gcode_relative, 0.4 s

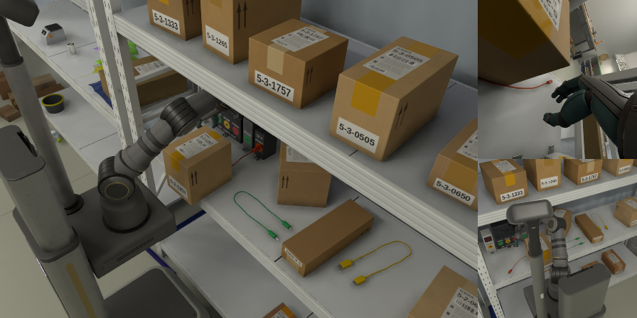R 470 116 116, 16 27 -95, -87 50 0, 32, tips 13 17 104, 20 62 105, 5 62 106. Base. Camera -236 -887 1029, 49 57 -66, 76 -65 0

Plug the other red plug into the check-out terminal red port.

G91 G1 X-29.0 Y36.7 Z-6.8 A-0.1 B0.6 C22.1 S31.9
